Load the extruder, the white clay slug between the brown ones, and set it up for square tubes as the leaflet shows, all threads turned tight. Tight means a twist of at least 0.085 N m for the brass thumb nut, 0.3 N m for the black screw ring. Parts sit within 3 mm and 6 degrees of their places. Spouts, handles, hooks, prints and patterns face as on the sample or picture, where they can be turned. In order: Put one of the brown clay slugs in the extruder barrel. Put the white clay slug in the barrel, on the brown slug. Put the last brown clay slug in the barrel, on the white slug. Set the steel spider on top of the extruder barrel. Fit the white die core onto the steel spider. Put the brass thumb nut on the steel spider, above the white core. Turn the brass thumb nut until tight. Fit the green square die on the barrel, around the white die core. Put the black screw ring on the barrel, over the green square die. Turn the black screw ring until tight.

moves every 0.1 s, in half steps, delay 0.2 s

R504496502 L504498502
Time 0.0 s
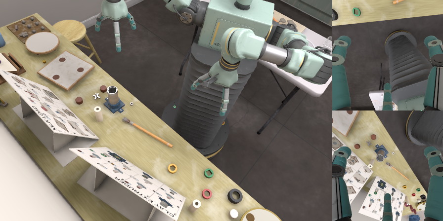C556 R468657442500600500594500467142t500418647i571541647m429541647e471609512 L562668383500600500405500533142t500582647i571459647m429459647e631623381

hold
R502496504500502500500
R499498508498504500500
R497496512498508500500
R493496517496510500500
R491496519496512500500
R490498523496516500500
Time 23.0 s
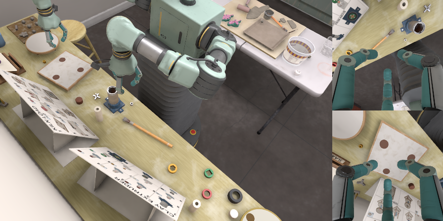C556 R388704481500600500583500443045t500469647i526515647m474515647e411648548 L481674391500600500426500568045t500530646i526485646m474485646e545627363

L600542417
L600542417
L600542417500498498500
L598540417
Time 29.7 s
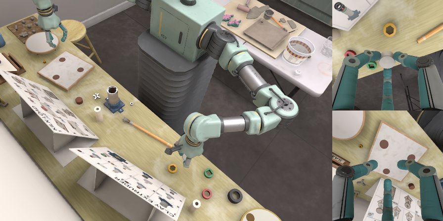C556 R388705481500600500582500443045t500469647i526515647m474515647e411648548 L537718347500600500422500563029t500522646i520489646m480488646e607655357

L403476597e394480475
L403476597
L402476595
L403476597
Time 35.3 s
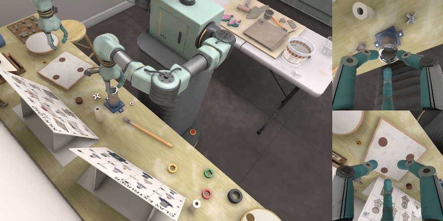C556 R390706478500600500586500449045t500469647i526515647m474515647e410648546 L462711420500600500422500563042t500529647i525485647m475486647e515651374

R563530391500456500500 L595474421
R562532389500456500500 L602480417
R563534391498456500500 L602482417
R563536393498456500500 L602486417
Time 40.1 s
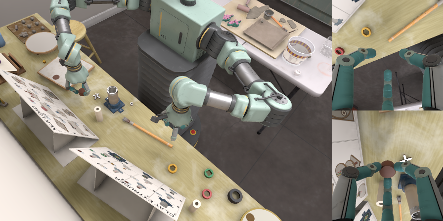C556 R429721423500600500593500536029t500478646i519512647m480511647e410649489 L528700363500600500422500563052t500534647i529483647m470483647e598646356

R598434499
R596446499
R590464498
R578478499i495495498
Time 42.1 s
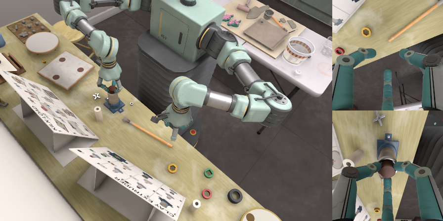C556 R461714421500600500593500536029t500477647i519511647m480511647e416647475 L528700363500600500422500563052t500534647i529483647m470483647e598646356

Rt500502499i497498499m503498499
Rt500501500i499500500m501500500
Rt500499500i501501500m499501500
Rt500497500i503501500m497502500
Rt500496500i504502500m496502500
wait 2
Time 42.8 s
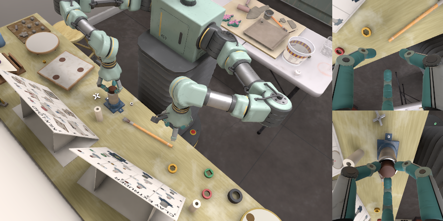C556 R461714421500600500593500536034t500475647i521512647m478512647e416647475 L528700363500600500422500563052t500534647i529483647m470483647e598646356

hold
Ri500500499
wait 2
R498480504t500506500i496498500m506497499
R496464506
R487450509t500506499i496498500
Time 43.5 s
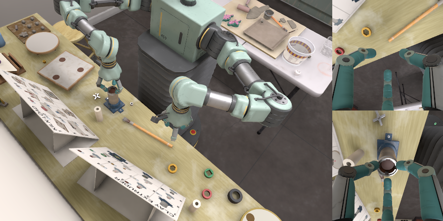C556 R461714421500600500593500536039t500473647i524514646m476514647e416647475 L528700363500600500422500563052t500534647i529483647m470483647e598646356

R475454516t500502499i499499499m502499499
R457472523t500506498i493496497m507496497
R444496530t500501500i498499500m501499500
R430526537500506500500t500504499i494497498m505497498
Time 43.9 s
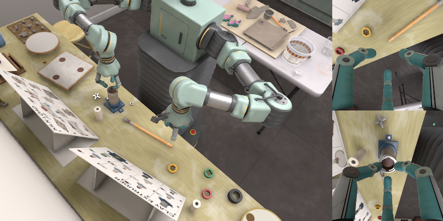C556 R459708422500600500593500536028t500479646i520511646m481511646e416643477 L528700363500600500422500563052t500534647i529483647m470483647e598646356

R425550539500514500500t500498501i501501502m498501502
R428572537500524500500
R440582532500530500500e479552542
R456582523500534500500
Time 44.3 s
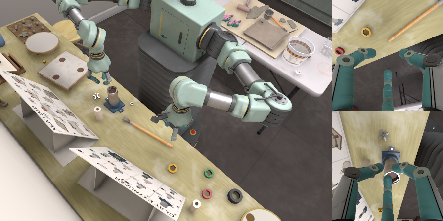C556 R448710427500600500594500533020t500482645i515509645m485509645e411644487 L528700363500600500422500563052t500534647i529483647m470483647e598646356

R471572516500536500500
R483556511500532500500
R490540507500524500500
R496522504500514500500
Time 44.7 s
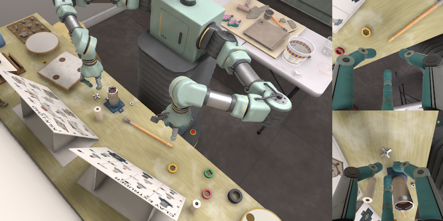C556 R439726432501600500599499512024t500480646i517510647m483510647e408655494 L528700363500600500422500563052t500534647i529483647m470483647e598646356

hold
R500500504
hold
hold
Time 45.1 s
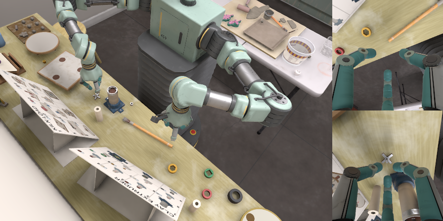C556 R438730432501600500600499503024t500480646i517510647m483510647e408658494 L528700363500600500422500563052t500534647i529483647m470483647e598646356

R500518500
R500536498498500502500
R500556500
R500556500t500504500i496497500m504498500
R500548502i495497500m505497500
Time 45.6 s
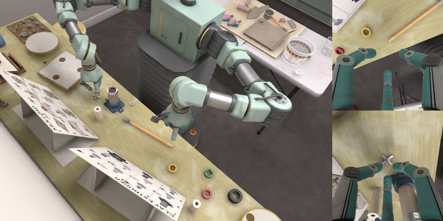C556 R438733432501600500600499503024t500480646i517510647m483510647e408659494 L528700363500600500422500563052t500534647i529483647m470483647e598646356

R502534502t500505500
R502518502t500504500i495497499m505497499
Rt500504501i495497500m505497500
Rt500504500i495497500
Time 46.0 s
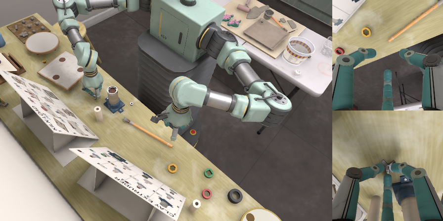C556 R438742432500600500600500503015t500484646i513508647m487507647e408666493 L528700363500600500422500563052t500534647i529483647m470483647e598646356

Rt500505500i496497500m504498500
Rt500506500i495497500m505497500
Rt500501499i497499498m503499498
Rt500504497i493496496m507496496
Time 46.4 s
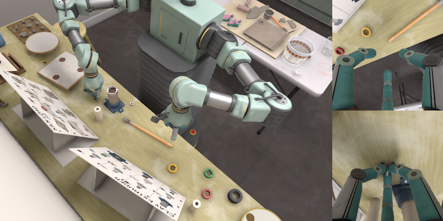C556 R438743432500600499600500503005t500489647i509505647m491505647e408666493 L528700363500600500422500563052t500534647i529483647m470483647e598646356

R500496504500502500500t500505496i493496495m507496495
R500480502500506500500
R500458502500510500500
R504430502500516500500t500504498
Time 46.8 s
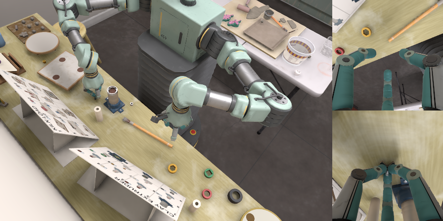C556 R438743432500600500600500502003t500489646i508504647m492505647e408666493 L528700363500600500422500563052t500534647i529483647m470483647e598646356

R508410501500520500500
R514398497500524500500
R522394492500524500500
R537400485500524500500
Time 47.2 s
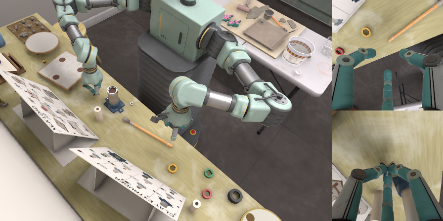C556 R439731431500600499600500493004t500489646i508504646m492505647e408658494 L528700363500600500422500563052t500534647i529483647m470483647e598646356

R551406480500522500500
R564418473500524500500
R572430471500524500500
R574452469500524500500e530472436
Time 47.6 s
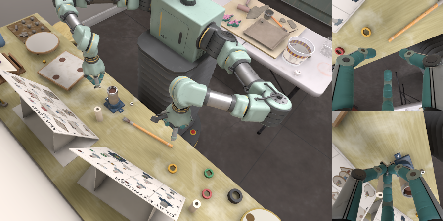C556 R445714429500600499598500479003t500489646i508504646m492505647e410649488 L528700363500600500422500563052t500534647i529483647m470483647e598646356

R568470471500522500500
R554486476500520500500
R539494485500516498500
R522500494500510498500
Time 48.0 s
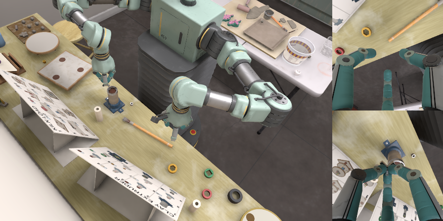C556 R457706423499600500594501465003t500489646i508504646m492505647e415645478 L528700363500600500422500563052t500534647i529483647m470483647e598646356

hold
hold
hold
hold
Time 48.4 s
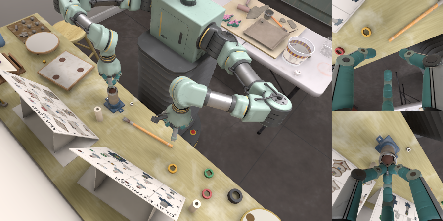C556 R461706421500600500591500459003t500489646i508504646m492505647e416646475 L528700363500600500422500563052t500534647i529483647m470483647e598646356

R502512500
R502528500500502500500
R502540500
R500538502
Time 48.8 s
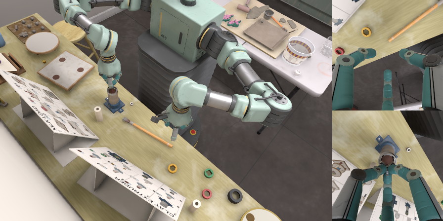C556 R461708421500600500591500459003t500489646i508504646m492505647e416647475 L528700363500600500422500563052t500534647i529483647m470483647e598646356

R500530504
R500522504
hold
hold
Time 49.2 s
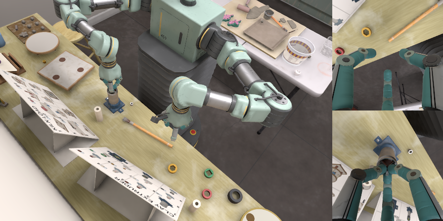C556 R461715421500600500591500459003t500489646i508504646m492504646e416652474 L528700363500600500422500563052t500534647i529483647m470483647e598646356

hold
Rt500504498i495498498m504497498
Rt500501499i498499499m501499499
Rt500499500i501500500m499500500
Rt500498500i502501500m498501500
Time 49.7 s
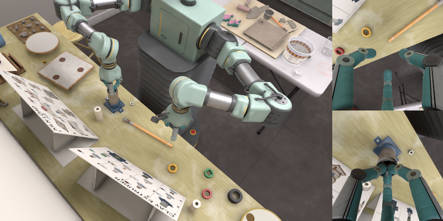C556 R461715421500600500591500459004t500489646i508504647m492504647e416652474 L528700363500600500422500563052t500534647i529483647m470483647e598646356

Rt500497500i503502500m497502500
Rt500496500i504502500m497502500
Ri504503500m496503500
hold
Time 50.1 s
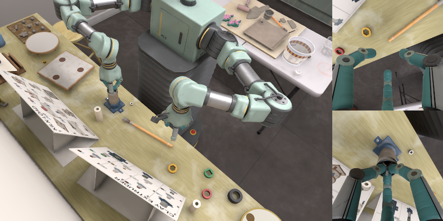C556 R461715421500600500591500459009t500486647i510505647m489505647e416652474 L528700363500600500422500563052t500534647i529483647m470483647e598646356

Ri502502500
hold
hold
hold
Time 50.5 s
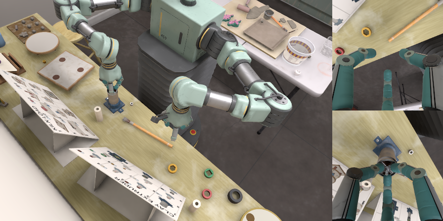C556 R461715421500600500591500459016t500483647i514508647m486508646e416652474 L528700363500600500422500563052t500534647i529483647m470483647e598646356

R500476502
R502452504
R510416503
R523394506
R539382507
R549386509
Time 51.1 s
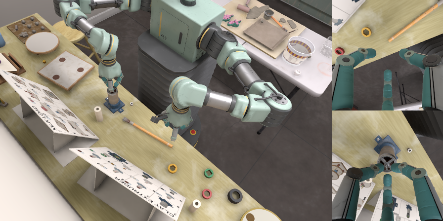C556 R462709421500600500591500458017t500483647i514508647m486508646e416648474 L528700363500600500422500563052t500534647i529483647m470483647e598646356

R553402508
R547424509500496500500t500496500i504502500m496502500
R530454506500470500500t500495500i504503500m495503500
R514478505500440500500
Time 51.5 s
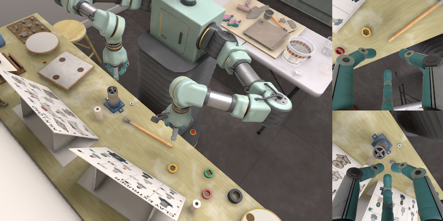C556 R470688422500600500591500459017t500483647i514508647m486508647e422633471 L528700363500600500422500563052t500534647i529483647m470483647e598646356

R502492504500406500500i502501500
R500498504500386500500
R500498504500374500500
R500498502500372500500
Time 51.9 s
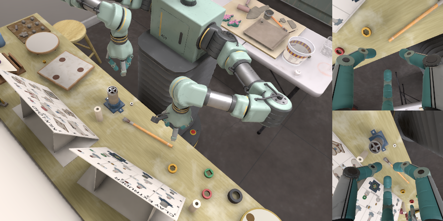C556 R473684422500600500600500495027t500479647i518511647m481511647e424629472 L528700363500600500422500563052t500534647i529483647m470483647e598646356

R500498502500370500500
R500498502500370500500
R500498504500370500500
R498496504500370500500
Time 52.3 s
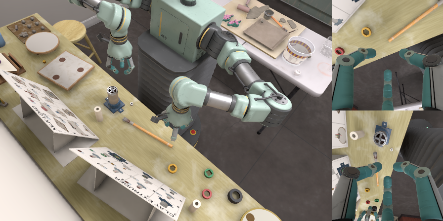C556 R473684422500600500575500566027t500479647i518510647m481511647e424626472 L528700363500600500422500563052t500534647i529483647m470483647e598646356

R500498504500370500500
R500498504500372500500
R500498504498384500500
R500498504498400500500
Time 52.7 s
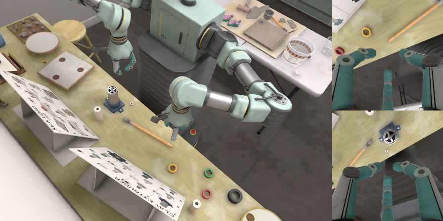C556 R473684422500600500507500600027t500479647i518510647m481511647e425624473 L528700363500600500422500563052t500534647i529483647m470483647e598646356

R500498504500426500500
R502500504500448500500
R514508505500458500500
R528524506500456500500
